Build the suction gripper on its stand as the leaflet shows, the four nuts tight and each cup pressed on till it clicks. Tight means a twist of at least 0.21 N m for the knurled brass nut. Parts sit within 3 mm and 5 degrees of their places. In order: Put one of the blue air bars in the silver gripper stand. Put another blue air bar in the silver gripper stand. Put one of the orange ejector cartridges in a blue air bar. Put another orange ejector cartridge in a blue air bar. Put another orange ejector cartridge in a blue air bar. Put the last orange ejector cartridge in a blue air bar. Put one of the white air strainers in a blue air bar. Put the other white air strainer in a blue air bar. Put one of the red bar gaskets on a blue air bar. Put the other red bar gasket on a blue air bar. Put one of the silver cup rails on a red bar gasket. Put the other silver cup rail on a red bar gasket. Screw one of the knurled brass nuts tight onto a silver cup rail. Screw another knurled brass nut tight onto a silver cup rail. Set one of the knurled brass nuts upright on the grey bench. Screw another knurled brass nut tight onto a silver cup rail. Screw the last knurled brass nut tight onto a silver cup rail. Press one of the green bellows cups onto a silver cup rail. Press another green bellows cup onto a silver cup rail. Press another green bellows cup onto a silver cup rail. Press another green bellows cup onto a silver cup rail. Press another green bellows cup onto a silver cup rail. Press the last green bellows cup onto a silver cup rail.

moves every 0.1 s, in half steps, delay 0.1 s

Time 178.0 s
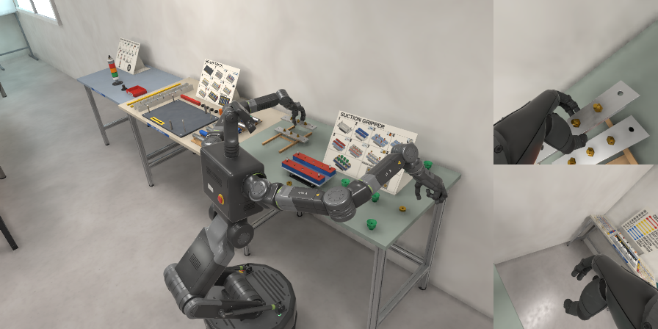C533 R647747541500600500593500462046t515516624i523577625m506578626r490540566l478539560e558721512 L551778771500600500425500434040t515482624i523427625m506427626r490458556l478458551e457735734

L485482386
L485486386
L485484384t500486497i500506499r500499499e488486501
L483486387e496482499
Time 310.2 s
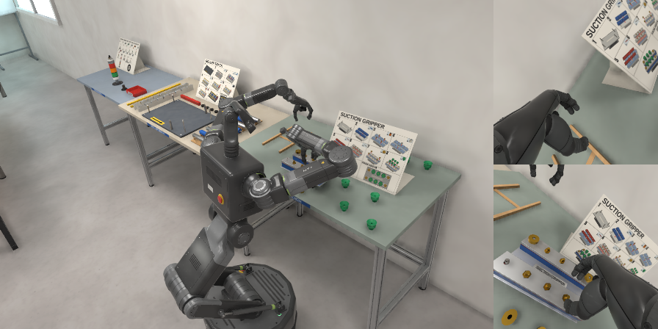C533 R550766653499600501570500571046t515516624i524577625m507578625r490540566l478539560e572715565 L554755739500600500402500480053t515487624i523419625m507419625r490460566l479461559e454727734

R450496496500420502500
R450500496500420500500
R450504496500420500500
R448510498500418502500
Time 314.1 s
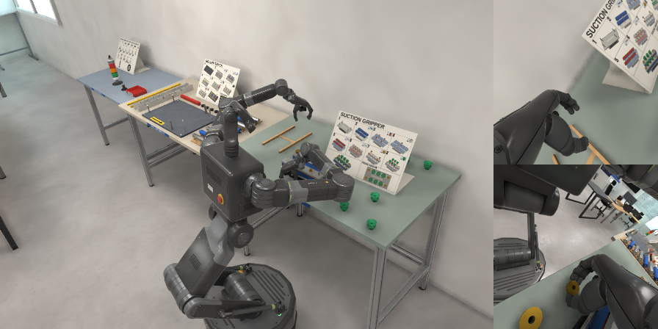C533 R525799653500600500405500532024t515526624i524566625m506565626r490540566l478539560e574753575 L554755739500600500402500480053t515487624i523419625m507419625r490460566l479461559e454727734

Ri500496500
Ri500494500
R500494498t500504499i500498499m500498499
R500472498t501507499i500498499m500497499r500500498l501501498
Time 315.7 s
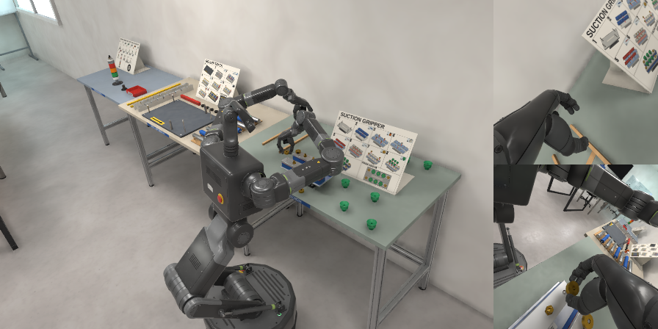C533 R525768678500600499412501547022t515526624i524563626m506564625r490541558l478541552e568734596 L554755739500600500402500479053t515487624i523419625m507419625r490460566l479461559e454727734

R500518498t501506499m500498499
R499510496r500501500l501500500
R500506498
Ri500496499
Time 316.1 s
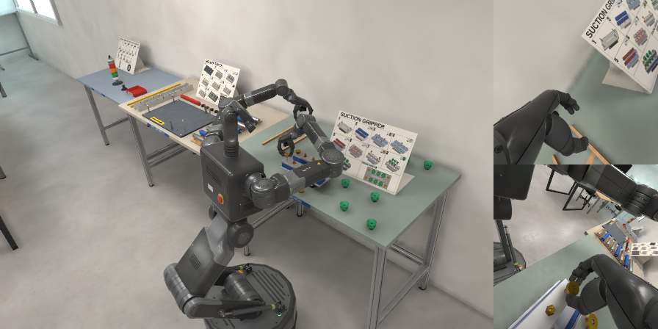C533 R525772679500600500412500548022t515526624i524563626m506563625r490542557l478542551e567737597 L554755739500600500402500480053t515487624i523419625m507419625r490460566l479461559e454727734

hold
hold
R499498496502500500500
R495498497505500497500
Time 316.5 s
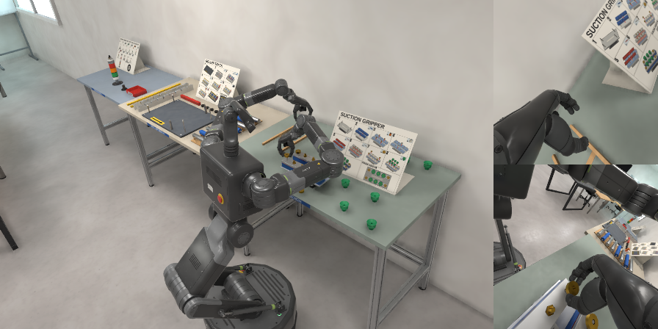C533 R525772679500600500412500548022t515526624i524563626m506564625r490543557l479542551e567737597 L554755739500600500402500480053t515487624i523419625m507419625r490460566l479461559e454727734

R495500497505500497500
R495502497
R500506498
R500508498t500507499l500499501
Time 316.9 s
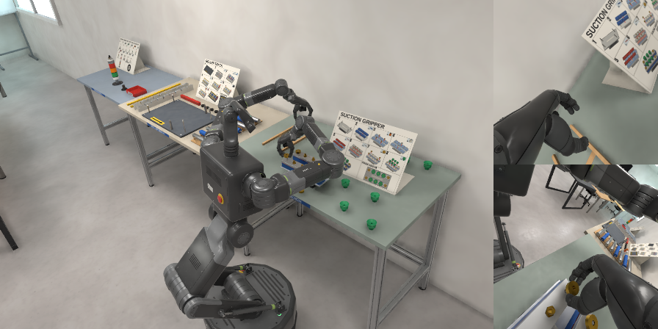C533 R525773679502600503412500548022t515526624i524563626m506564625r490543557l479542551e568737596 L554755739500600500402500480053t515487624i523419625m507419625r490460566l479461559e454727734

R500510498
R499510496502500500500
R499496496500500500500t500508498i499495499m500497500
Rr499500499l500501499
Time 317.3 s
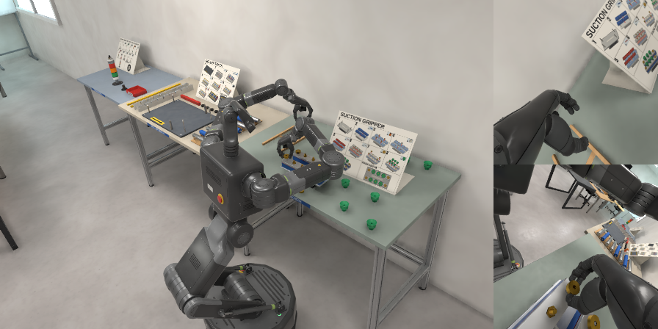C533 R525775679502600503412500548022t515526625i524563626m506563624r490543557l478541552e568738596 L554754739500600500402500480053t515487624i523419625m507419625r490460566l479461559e454727734

hold
R500498498m500497499
hold
hold
R500494498499500504500t501506499m500498499
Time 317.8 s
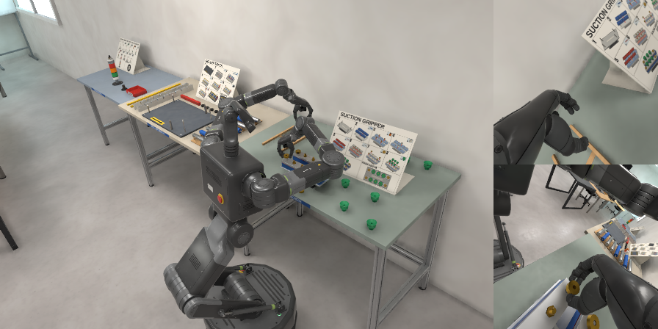C533 R525774679501600503412500548021t514527624i524563626m506563625r490542556l478542551e568738596 L554755739500600500402500480053t515487624i523419625m507419625r490460566l479461559e454727734

R503492497495500515500
R505492497494500518500r500500501
R503496497496500511500i499496498l501499501
hold
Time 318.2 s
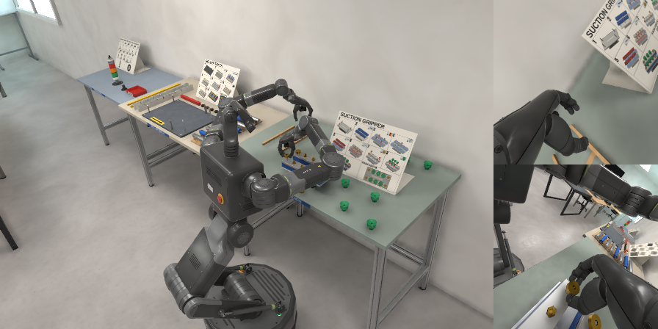C533 R525773679492600500412494548022t514526625i524563626m506563625r490542557l478542551e568740596 L554755739500600500402500480053t515487624i523419625m507419625r490460566l479461559e454727734

hold
R499500496
R499506496
R499510496
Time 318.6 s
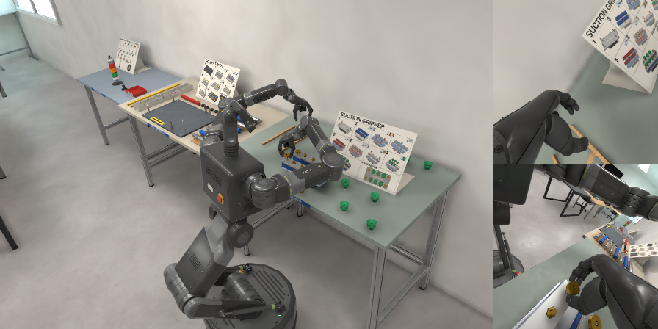C533 R525773679492600500412493548022t514526625i524563625m506563625r490542557l479541552e568741596 L554755739500600500402500480053t515487624i523419625m507419625r490460566l479461559e454727734

R500510498t502507498
R500510498
R500496498t502509498i499495499
Rt501508498r500501499l500501499
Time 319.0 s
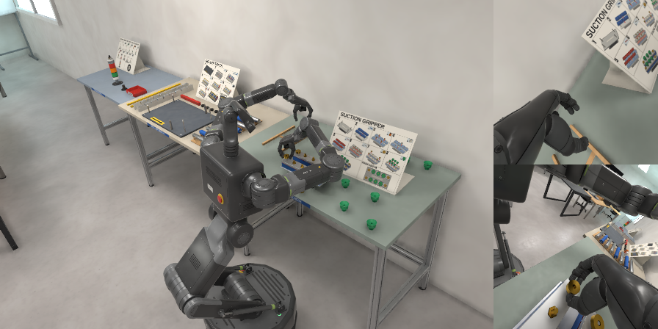C533 R525775679492600500412493548021t515527624i524564625m506563625r490542557l479541552e568742596 L554754739500600500402500480053t515487624i523419625m507419625r490460566l479461559e454727734

hold
hold
hold
hold
R500496498497500505500t501506499
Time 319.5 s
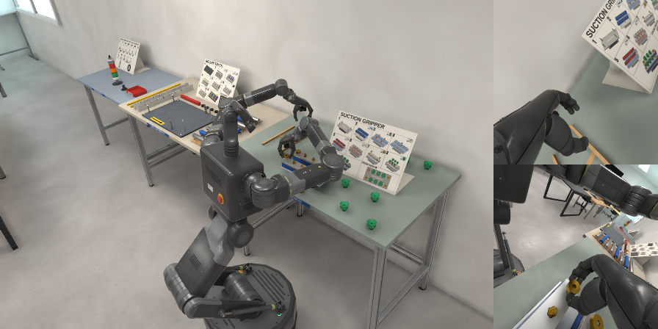C533 R525774679492600499412493548021t515527624i524564625m506563625r490543557l478542551e568742596 L554755739500600500402500480053t515487624i523419625m507419625r490460566l479461559e454727734

R502494500491500514500
R504494499490500517500r500499500
R502496500495500512500l501499501
R500498498
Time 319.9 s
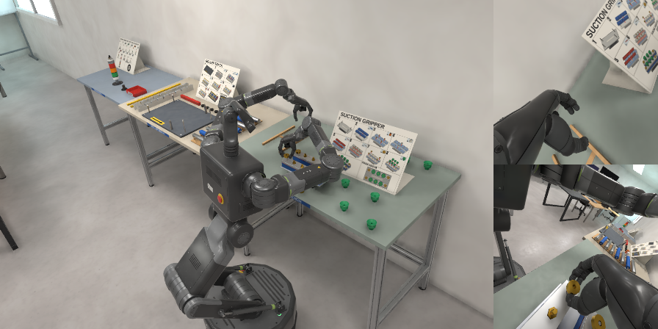C533 R525774679484599495413489548022t515526624i524564625m506563625r490543557l478542551e567744598 L554755739500600500402500480053t515487624i523419625m507419625r490460566l479461559e454727734

hold
R499502496
R499506496
R500508498
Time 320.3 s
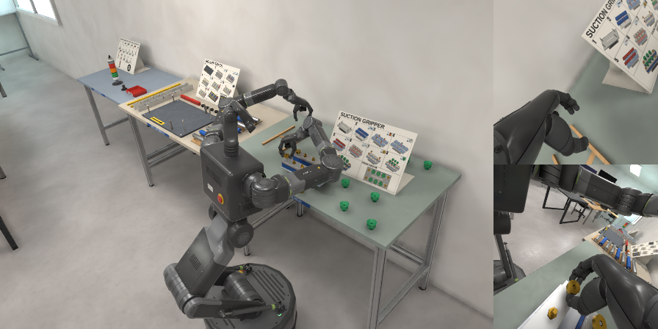C533 R525774679483598494413487548022t515526624i524564625m506563625r490542557l479541552e567744598 L554755739500600500402500480053t515487624i523419625m507419625r490460566l479461559e454727734

R500510498
R500496498t501508498
hold
R499490496r500501500l500501500
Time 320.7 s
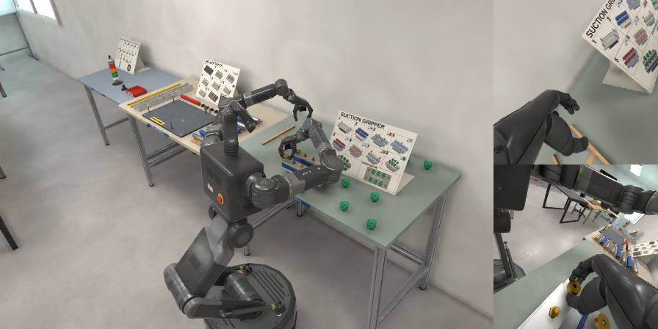C533 R525776679483598494413488548020t515527624i524563625m506563625r490542557l479541552e567745598 L554755739500600500402500479053t515487624i523419625m507419625r490460566l479461559e454727734

Rt500506499
Rl500501499
hold
R500496498501500504500t501505499
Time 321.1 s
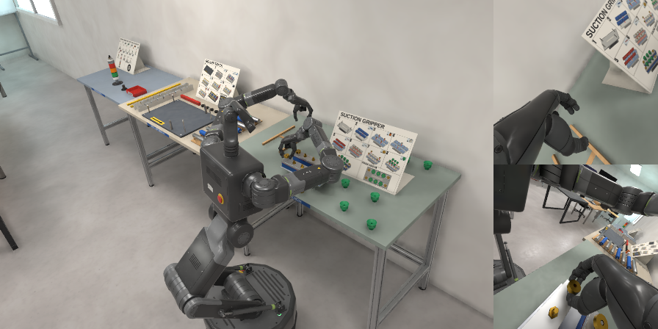C533 R525775679483598494413488548020t515528624i524563625m506563625r490543557l478542552e567745598 L554755739500600500402500480053t515487624i523419625m507419625r490460566l479461559e454727734

R503492497506500515500l500499500
R505492497509502522500
R505496495508502517500
hold
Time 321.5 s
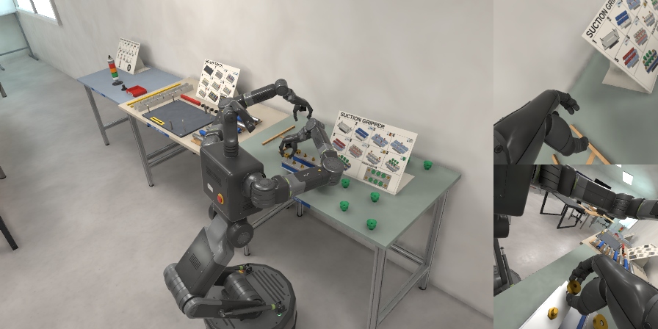C533 R526774679474597498415478548020t515528624i524563625m506563625r490543557l478541551e567749596 L554755739500600500402500480053t515487624i523419625m507419625r490460566l479461559e454727734

hold
R498500499
R498504499
R500510498
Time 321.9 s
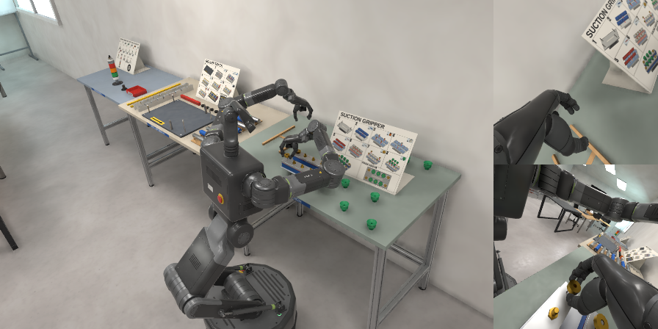C533 R526774679471596499416475548020t515528624i524563625m506563625r490543557l478541551e567750596 L554755739500600500402500480053t515487624i523419625m507419625r490460566l479461559e454727734

R499510496
R499510496
R499510496
hold
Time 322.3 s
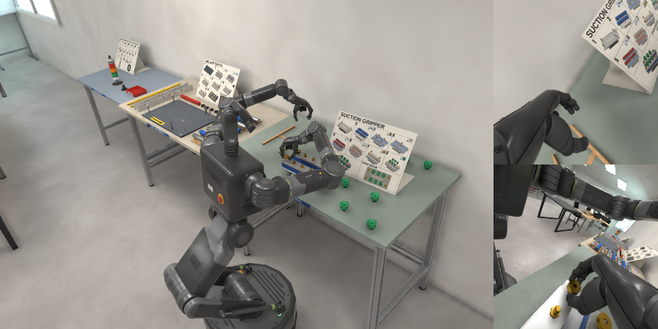C533 R526776679471596499416475548020t515528624i524563625m506563625r490543557l478541551e567751595 L554755739500600500402500480053t515487624i523419625m507419625r490460566l479461559e454727734

R500496498t501506499i498494498m500498499
Rm500497499
Rr500500499l501501500
R499498496
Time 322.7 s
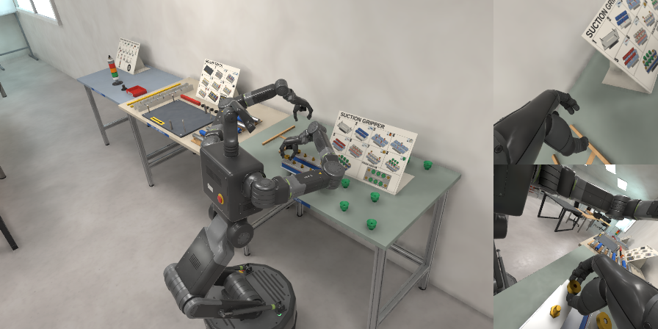C533 R526776679472596499416476548020t515528624i523563625m506562625r490543557l478541551e567751596 L554755739500600500402500480053t515487624i523419625m507419625r490460566l479461559e454727734

hold
hold
R498496499502500501500t501505499i500496499m501499499
R496494499505500505500
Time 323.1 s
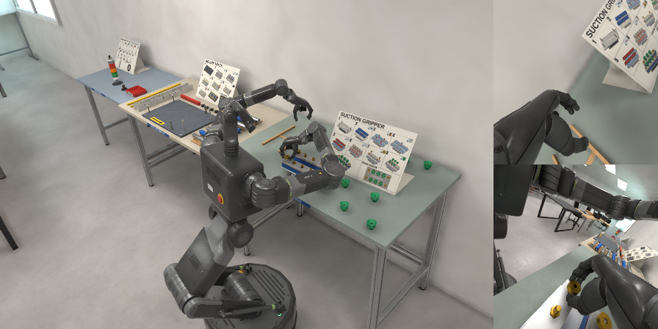C533 R526776679472596499416475548020t515527624i523563625m506562625r490543556l478542551e567751595 L554755739500600500402500480053t515487624i523419625m507419625r490460566l479461559e454727734

R492492500508500506500r500500501l500499501
R491492498506500507500
R499498496500500498500t501508498
R501500498497500497500t501510498r500500499
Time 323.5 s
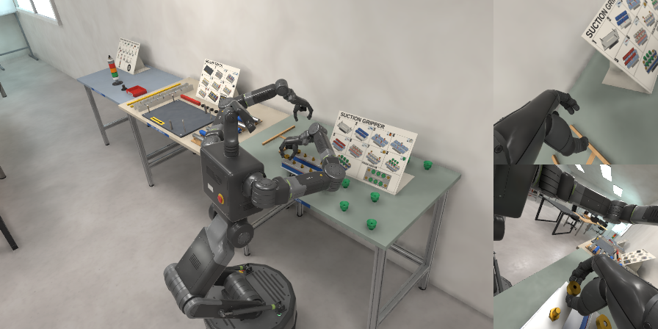C533 R525776679468595503417470547021t515525624i523561625m507562624r490543557l478541552e567753595 L554755739500600500402500480053t515487624i523419625m507419625r490460566l479461559e454727734

Rl500501499
Ri499495499m499497500
Rt500507499
hold
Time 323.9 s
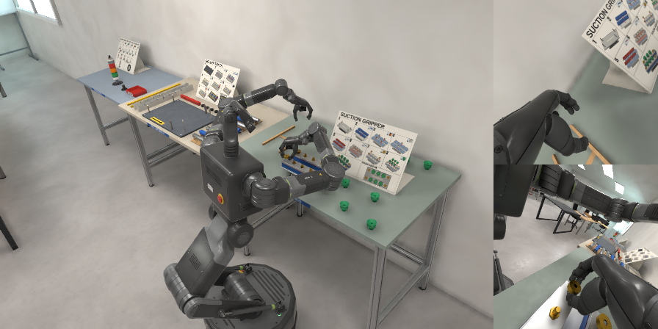C533 R525776679469595501416473547019t515528624i524562625m506563625r490543556l478542551e567753595 L554755739500600500402500480053t515487624i523419625m507419625r490460566l479461559e454727734

Rt500505499
R498494499505500503500t501505499
R498490499510502508500l501500501
Rr500500501
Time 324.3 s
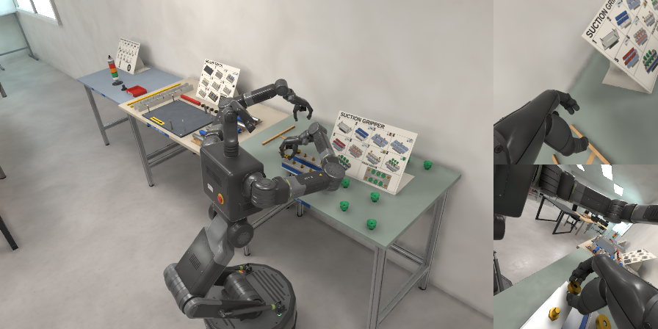C533 R525776680468595503417470547019t515528624i523562625m506562625r490543556l478542551e567753595 L554755739500600500402500480053t515487624i523419625m507419625r490460566l479461559e454727734

hold
R500498498
R500500498
R500504498
R499508496
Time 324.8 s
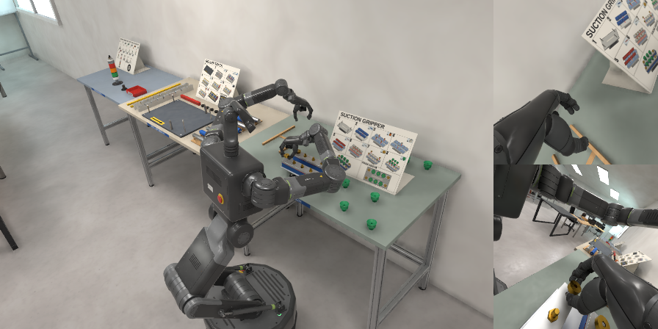C533 R525775680466594506418468547019t515528624i523562625m506562625r490543557l479542552e567755594 L554755739500600500402500480053t515487624i523419625m507419625r490460566l479461559e454727734

R499510496
R499510496
R500496498t500506499i499495499m500497499
Rr500500499
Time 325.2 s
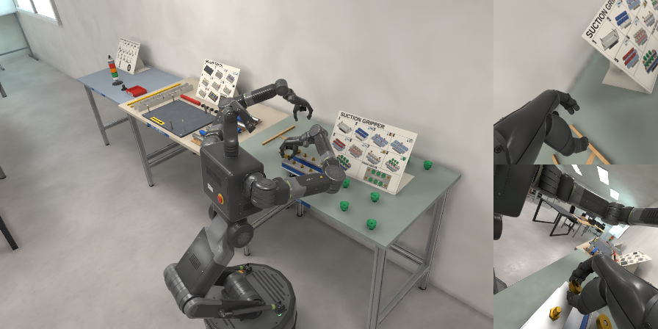C533 R525776680466594506418467547016t515530623i523561625m506561625r490543557l479542552e567756593 L554754739500600500402500480053t515487624i523419625m507419625r490460566l479461559e454727734

Rt500505499m500496498
Rm500497499l500500499
hold
hold
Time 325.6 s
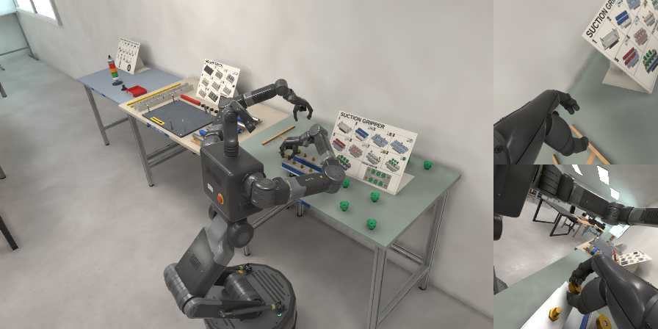C533 R525776680466594505418468547016t515529624i523560625m506560624r490543557l478542552e567755594 L554755739500600500402500479053t515487624i523419625m507419625r490460566l479461559e454727734

R496470501t500505499i500497499m500498499
R488446511502500500500l500500501
R464458537503504495500t501506499
R439496562502510491500t501504499r500500501e474480554
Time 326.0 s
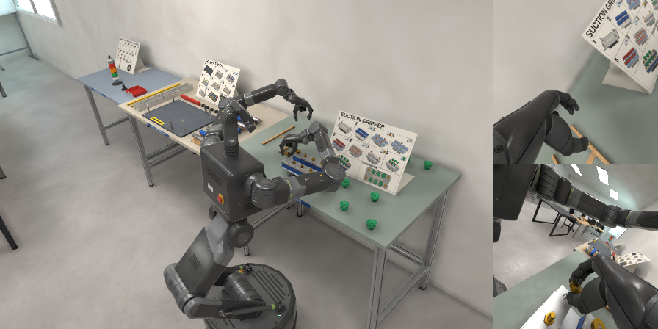C533 R524771681466594506418467547014t514530624i523559625m506560624r490543556l478542551e567753595 L554755739500600500402500480053t515487624i523419625m507419625r490460566l479461559e454727734

R429528573504514489500t500505499i500497499m500497499e468490557
R431544572504516489500t500505499e467496553
R436558567503516487500t500505499i499496499m500496499r499500499l501500499e468484549
R441566561505516486500t501505499i500498500m500498500e470470546
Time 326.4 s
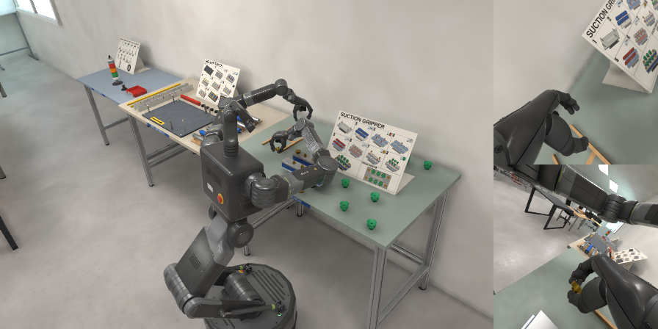C533 R511775695473596510420472553009t515534623i523557624m506559624r490543557l478542552e561750606 L553755739500600500402500479053t515487624i523419625m507419625r490460566l479461559e454727734

R454574548505516486500t501505499i500498500m500498500e473484535
R471578532504514491500t501505499e477518524
R485568514502508493500i500497499m500497499e484534512
R494552501t500504499m500496498
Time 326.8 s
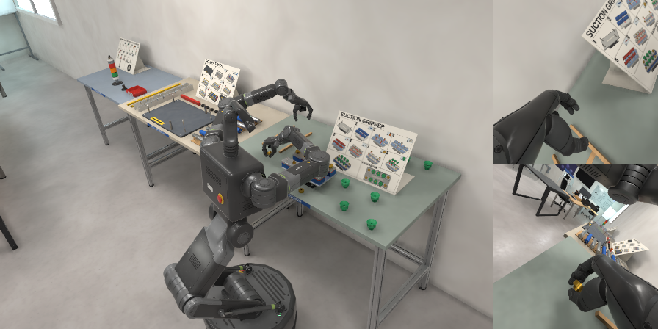C533 R502790707483598514424478561004t515537623i523556624m506557624r490543556l478542551e555748614 L554754739500600500402500480053t515487624i523419625m507419625r490460566l479461559e454727734

R500528498501502498500i499497499
R501510498t500501500i500499500m500498499
Rt499498501i500501501m500500501r500500501l500499501
R499498496t500499501l500499502
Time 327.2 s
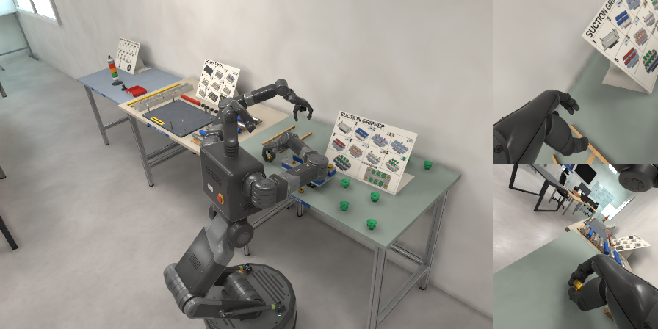C533 R502798707485598514425479562002t515538623i523554624m506556623r489543556l478542551e554752614 L554755739500600500402500480053t515487624i523419625m507419625r490460566l479461559e455727734

Rt500499500r500499502
Rt500502500i500499500m500499500r500499502
Rm500498500l501500501
R496496499503502503500r500500501
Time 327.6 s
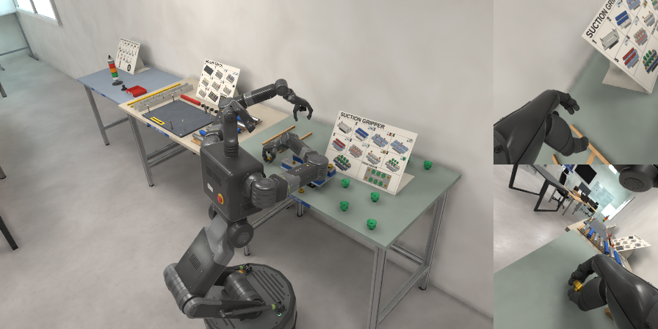C533 R502798707485598515425479562005t515536623i523555625m506557625r490542558l478541553e555752614 L554755739500600500402500480053t515487624i523419625m507419625r490460566l479461559e454727734

R492496502505502505500i500498500r500500501l501500501
R494498501503500505500t500502499m500498499
R498502499
Rt501503499m500497499
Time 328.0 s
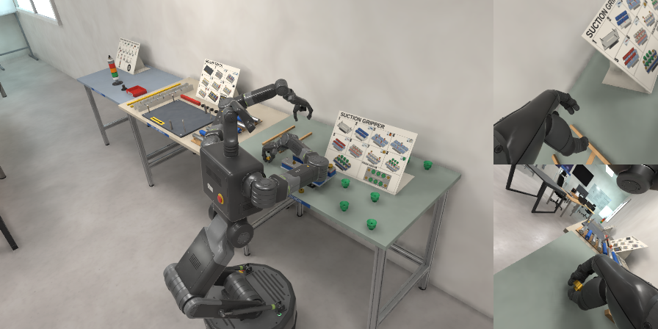C533 R501798708483597517426476562004t515536624i524554625m506556625r490542560l479541554e555754614 L554755739500600500402500480053t515487624i523419625m507419625r490460566l479461559e454727734

R500502498t501504499i499498499
Rt501505499i499497499m500497499r500500499l500500499
R500498498t500506499r500500498
Rm499496498r500501498l500501498
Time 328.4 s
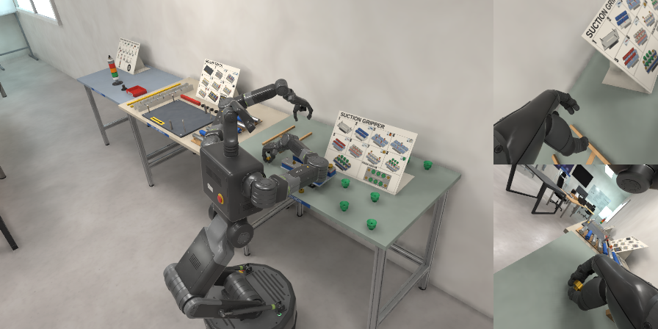C533 R501798708482597517426476562002t515537623i523553625m507555625r490542560l479541554e554755614 L554755739500600500402500480053t515487624i523419625m507419625r490460566l479461559e454727734

Rr500501498
Ri499497499r500501498l500501498
R499496496
Rt500504499
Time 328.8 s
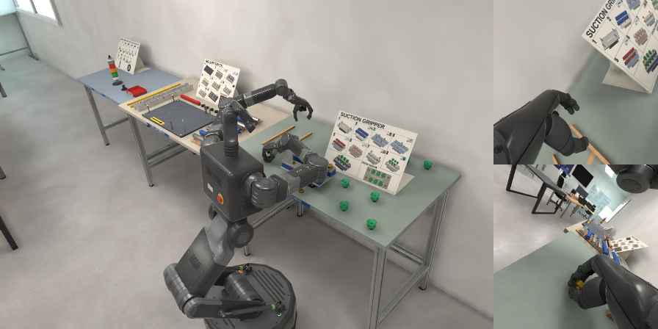C533 R501798708482597516425476562000t515540623i523552624m506554624r490543557l478542552e554755614 L554755739500600500402500480053t515487624i523419625m507419625r490460566l479461559e455727734

hold
R498498499t500500499i501502500m500501500r500500501l500499501
Rt500489501i501513502m501512501r500500503l500500503
R499498496502502500500t500479501i501523501m501517500r500498507l501498507
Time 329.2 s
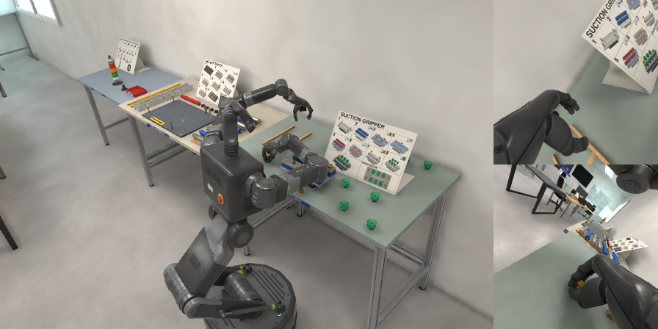C533 R501798708482597517426476562000t515540623i523552624m506554624r490543557l478542551e554755614 L554755739500600500402500480053t515487624i523419625m507419625r490460566l479461559e454727734

Rt500478502m500521501r500499504l501499504
Rt499479501i500514500r500499503
Rt499482500r500500502l500500502
R501504498t499483500i500503500
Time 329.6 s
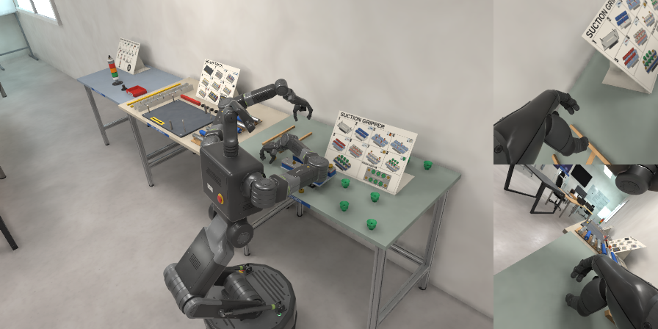C533 R500797708482597518426475563035t515525624i524574626m506575625r490541562l478540556e555754613 L554754739500600500402500480053t515487624i523419625m507419625r490460566l479461559e454727734

Rt500484500r500500502
Rt500485501r500500502
Rl501499501
R503504495t499488501r500499501
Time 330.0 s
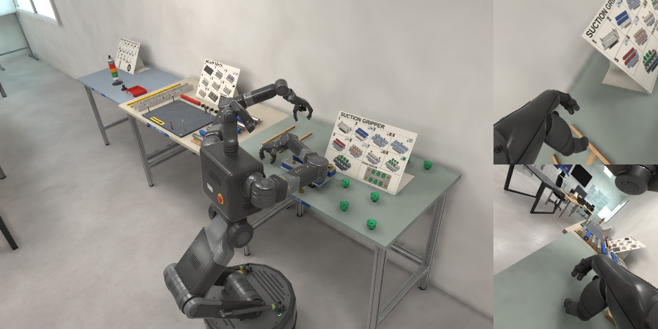C533 R500797708482597518426475563046t515517623i524577626m506577626r490541565l478540559e555754614 L554755739500600500402500480053t515487624i523419625m507419625r490460566l479461559e455727734

R503502495r500499501
R501498496
R501492496
R501484496t499495501
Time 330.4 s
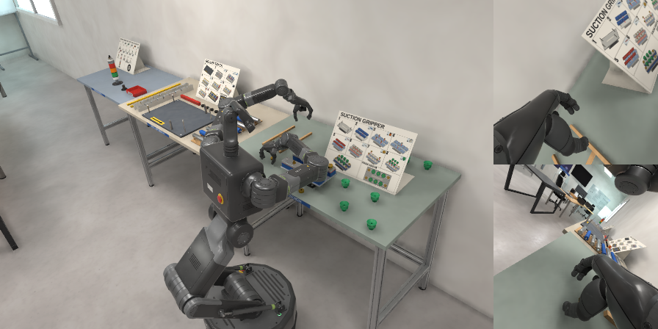C533 R500797708483597517426476563052t515511624i524577626m506577626r490540566l479539559e555753614 L554755739500600500402500480053t515487624i523419625m507419625r490460566l479461559e455727734

R499478496t500503501
R499476496t501509500
R499480496t501510500
R500486498
